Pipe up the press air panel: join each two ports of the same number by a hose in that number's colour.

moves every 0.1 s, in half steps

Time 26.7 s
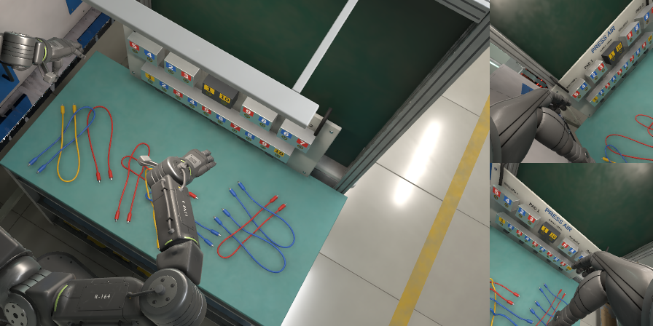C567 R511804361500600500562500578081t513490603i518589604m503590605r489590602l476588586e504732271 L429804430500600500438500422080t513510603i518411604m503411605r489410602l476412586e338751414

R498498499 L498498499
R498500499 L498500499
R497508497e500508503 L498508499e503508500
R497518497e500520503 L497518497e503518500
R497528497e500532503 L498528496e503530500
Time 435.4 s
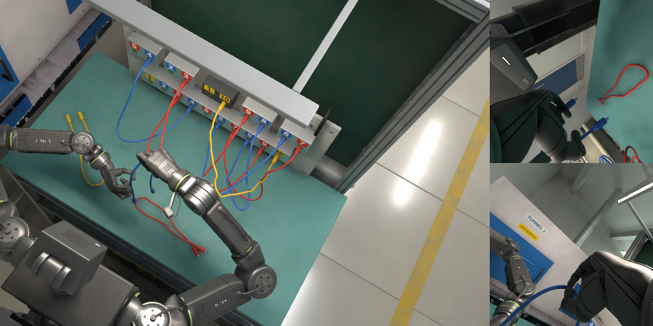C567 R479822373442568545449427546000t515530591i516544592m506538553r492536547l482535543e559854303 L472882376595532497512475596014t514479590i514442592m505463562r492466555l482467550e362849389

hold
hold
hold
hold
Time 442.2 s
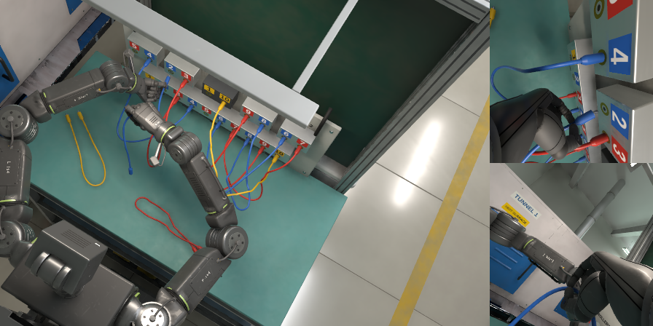C567 R468830410442568545449427546000t515530591i516544592m506538553r492536547l482535543e539856328 L492859450597522512524404486000t515470591i516456592m505462552r492463546l481465542e393833398

hold
L500498497l501500500
hold
hold
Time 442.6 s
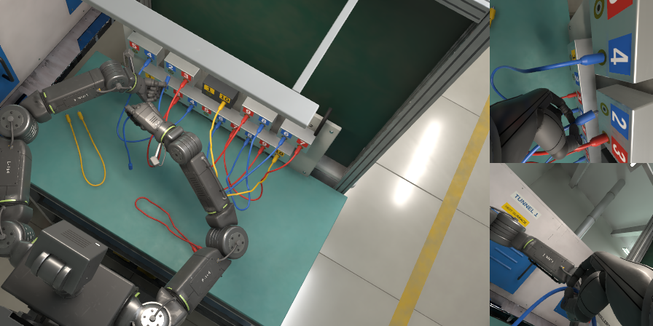C567 R468830410442568545449427546000t515530591i516544592m506538553r492536547l482535543e539856328 L491859450597522512524404486000t515470591i517456592m505462552r492464546l482464542e393833398

hold
R500498497
hold
hold
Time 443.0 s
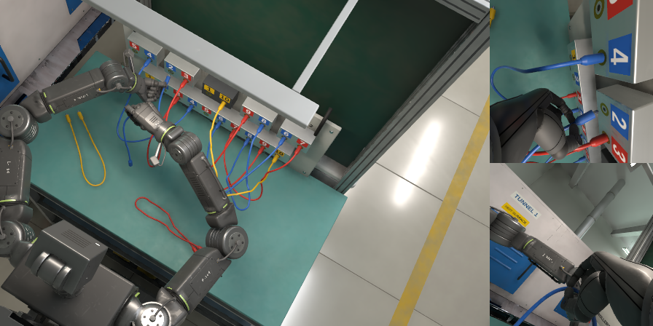C567 R468830410442568545449427546000t515530591i516544592m506538553r492536547l482535543e539856328 L491859450597522512524404486000t515470591i517456592m505462552r492464546l482464542e393833398

hold
hold
hold
hold
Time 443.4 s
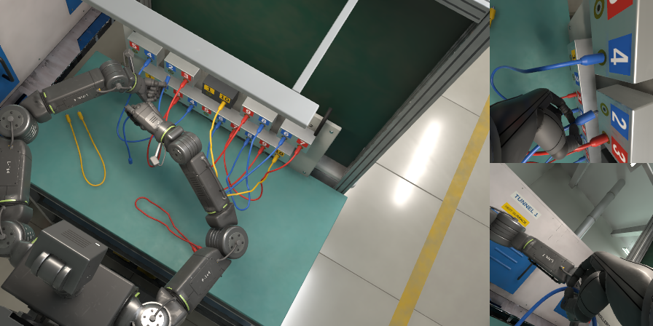C567 R468830410442568545449427546000t515530591i516544592m506538553r492536547l482535543e539856328 L491859450597522512524404486000t515470591i517456592m505462552r492464546l482464542e393833398

hold
hold
hold
hold
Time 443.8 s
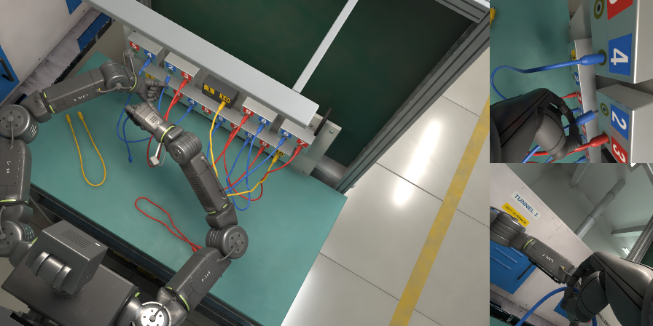C567 R468830410442568545449427546000t515530591i516544592m506538553r492536547l482535543e539856328 L491859450597522512524404486000t515470591i517456592m505462552r492464546l482464542e393833398

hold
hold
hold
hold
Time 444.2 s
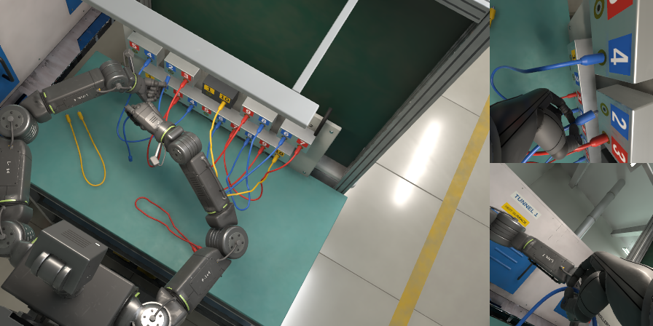C567 R468830410442568545449427546000t515530591i516544592m506538553r492536547l482535543e539856328 L491859450597522512524404486000t515470591i517456592m505462552r492464546l482464542e393833398

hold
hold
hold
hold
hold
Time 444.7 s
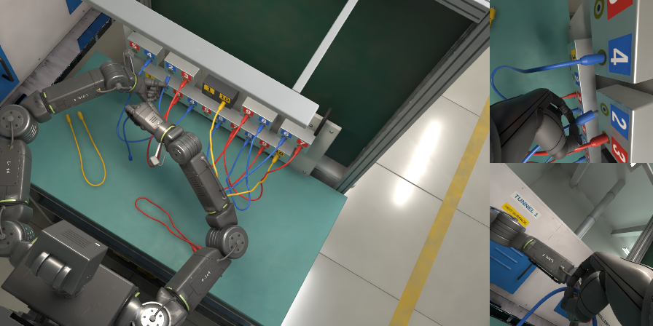C567 R468830410442568545449427546000t515530591i516544592m506538553r492536547l482535543e539856328 L491859450597522512524404486000t515470591i517456592m505462552r492464546l482464542e393833398

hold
L503496503
L504494508
L505494510
L504496508
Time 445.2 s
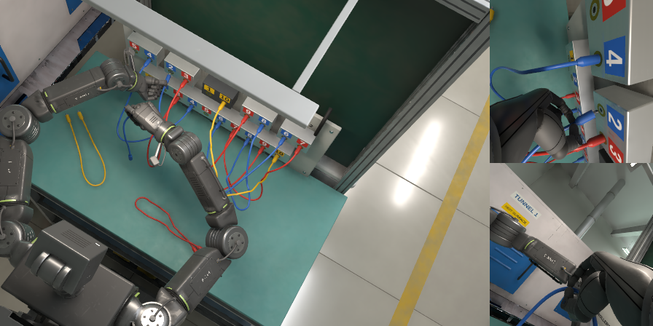C567 R468830410442568545449427546000t515530591i516544592m506538553r492536547l482535543e539856328 L492859452597522512524404486000t515470591i517456592m505462552r492464546l482464542e395833398

L505498507
L503498505
L499496504
L492496506
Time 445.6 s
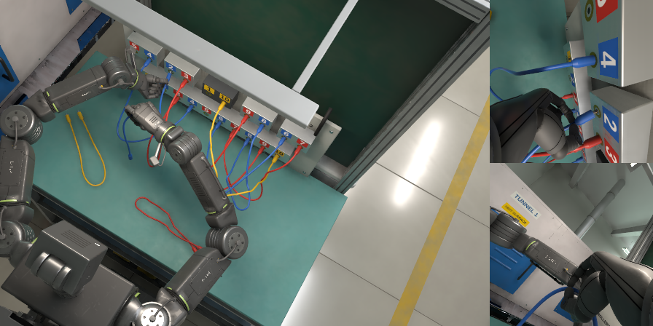C567 R468830410442568545449427546000t515530591i516544592m506538553r492536547l482535543e539856328 L493859453597522512524404486000t515470591i517456592m505462552r492464546l482464542e396833398

L489496507t501486493i502513491
L489496509t502484491i503515489
L497496513t502482489i503517487
L504498517t502480487i504519485
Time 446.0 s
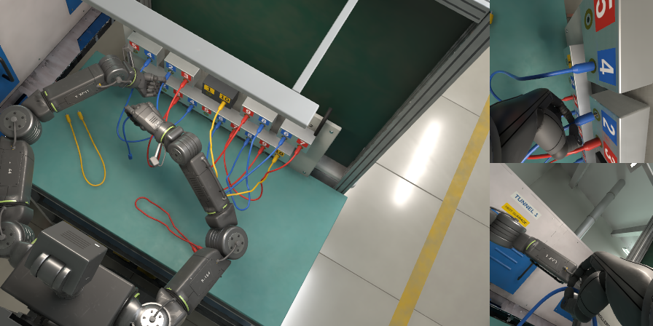C567 R468830410442568545449427546000t515530591i516544592m506538553r492536547l482535543e539856328 L491858454597522512524404486000t515470591i516456592m505462552r492464546l482464542e396833398

L512500520t503479486i505520483
L516502521t503478485i505521482
L516500519
hold
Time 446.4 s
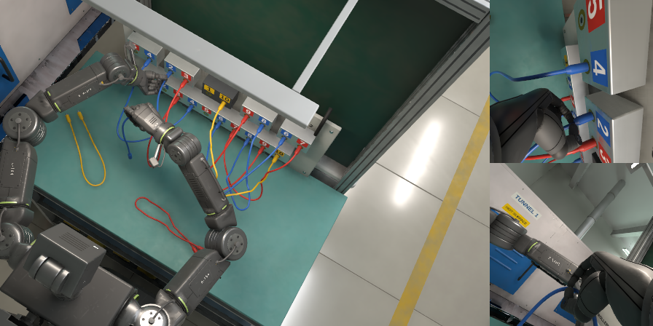C567 R468829409442568545449427546000t515530591i516544592m506538553r492536547l482535543e539856328 L492858456597522511524404486000t515469590i516456592m505462552r492464546l482464542e400833398

L505500512i505521483
L501500514
L504502514
L504504511
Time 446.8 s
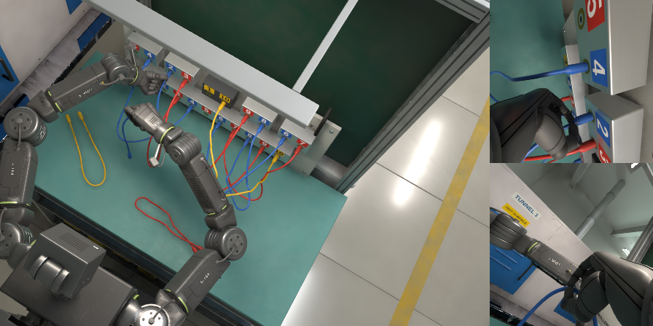C567 R468829409442568545449427546000t515530591i516544592m506538553r492536547l482535543e539856328 L492858456597522512524404486000t515469590i516456592m505462552r492464546l482464542e400834398

L500502506
L496500499
hold
L497500497
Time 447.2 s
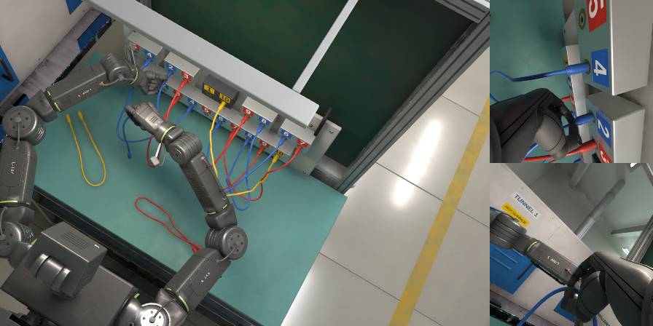C567 R468830410442568545450427546000t515530591i516544592m506538553r492536547l482535543e539856328 L492858456597522512524404486000t515469590i516456592m505462552r492464546l482464542e398833398

hold
hold
hold
Li505520483m500500501r500500501l500501501
Lt502485491i503514489m500500502
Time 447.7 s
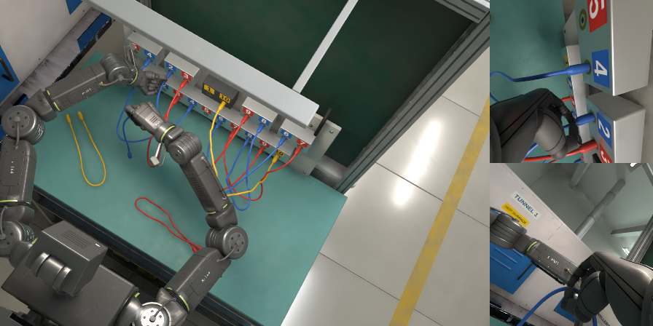C567 R468830410442568545449427546000t515530591i516544592m506538553r492536547l482535543e539856328 L492858456597522512524404486000t515469590i516456592m505462553r492464547l482465542e398833398

Lt500498498i500499497m500502505r500501503l501502505
Lt499508500i498488499m500500506r500503506l501502506
Lt499511501i498486499m500501507r500502507l500501504
Lt499511502i498487501m500500505
